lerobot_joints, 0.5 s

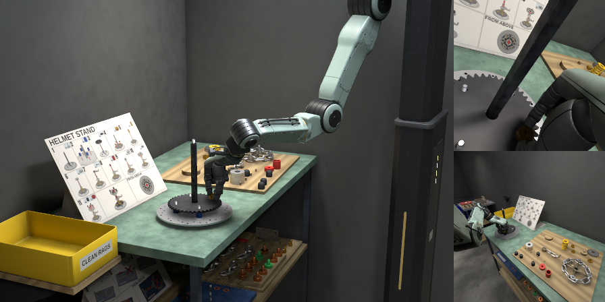R joints -70 25 71 -40 -99 100, 400 475 66, 8 6 -99, 83 -56 4, 7, tips 18 37 148, 21 75 149, 8 52 78, -13 50 70. Torso joints 777. Camera -607 2163 763, 48 -84 -27, -87 -49 0
{"j1.pos": -69.9, "j2.pos": 24.8, "j3.pos": 71.4, "j4.pos": -39.8, "j5.pos": -99.2, "j6.pos": 99.9, "grip.pos": 6, "thumb_x.pos": 18.0, "thumb_y.pos": 37.4, "thumb_z.pos": 147.8, "index_x.pos": 21.0, "index_y.pos": 75.3, "index_z.pos": 149.4, "middle_x.pos": 8.3, "middle_y.pos": 52.5, "middle_z.pos": 78.1, "ring_x.pos": -13.4, "ring_y.pos": 49.9, "ring_z.pos": 70.3, "t1.pos": 777.1}

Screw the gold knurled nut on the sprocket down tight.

{"j1.pos": -68.1, "j2.pos": 40.3, "j3.pos": 44.6, "j4.pos": -31.1, "j5.pos": -109.8, "j6.pos": 133.8, "grip.pos": 0, "thumb_x.pos": 23.2, "thumb_y.pos": 53.4, "thumb_z.pos": 143.1, "index_x.pos": 23.1, "index_y.pos": 59.8, "index_z.pos": 144.5, "middle_x.pos": 8.3, "middle_y.pos": 52.9, "middle_z.pos": 76.5, "ring_x.pos": -13.4, "ring_y.pos": 51.5, "ring_z.pos": 67.3, "t1.pos": 777.0}
